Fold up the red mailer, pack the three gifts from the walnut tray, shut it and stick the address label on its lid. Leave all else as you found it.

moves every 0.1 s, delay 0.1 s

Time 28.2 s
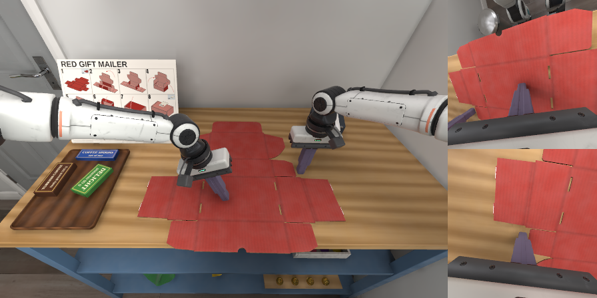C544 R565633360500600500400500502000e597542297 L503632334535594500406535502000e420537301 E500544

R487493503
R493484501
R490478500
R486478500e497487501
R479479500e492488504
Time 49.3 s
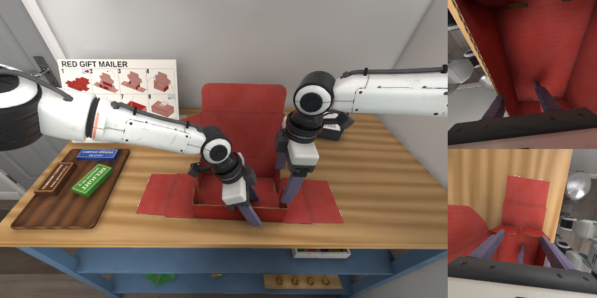C544 R541613333500600502495502400098e603529293 L524631322542591496503503600065e433535304 E500544

hold
R501512497498500500482
R500513495
R499514493 L499513496
R499514493 L499504494
L498491491
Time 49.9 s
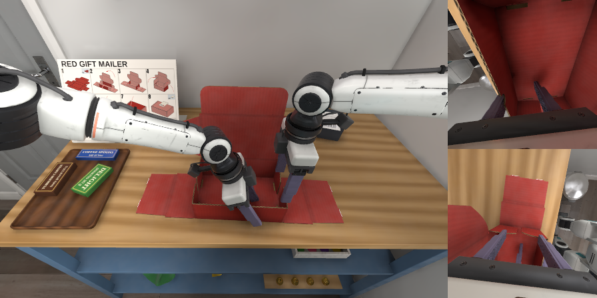C544 R541613332500600500495500400080e602529293 L524631322541591496503503600064e433535304 E500544

L497471492e494483498
L496454499e490474496
L492450501498499501500e485471493
L485454503498496502500
L470469508497488506500
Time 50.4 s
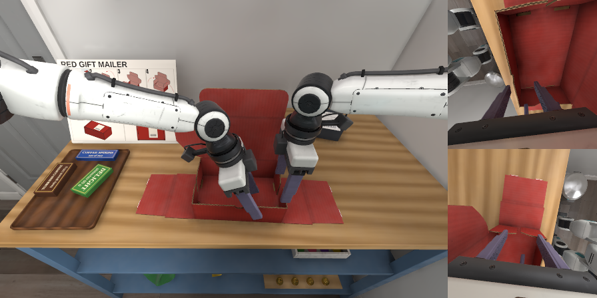C544 R540613331500600500496500400080e602529293 L521614320540591493502507600064e428525302 E500544

L455487513496480509500e479476488
L447497516496477511500e480478487
L445499516495476511500e482483488
L445500516495475511500e484485488
L445501516496475511500e487487489
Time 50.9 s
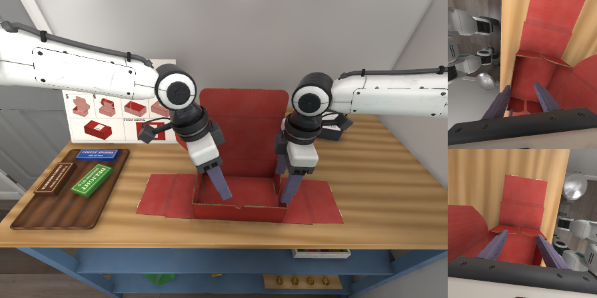C544 R540613331500600500496500400080e602529293 L497604326527596499466511593064e417513295 E500544

L445501515496475511500e486491490
L446502515496473510500e481503493
L446505514497472508500e474513493
L446508513498471506500e472516491
L447508513498469505500e475514490
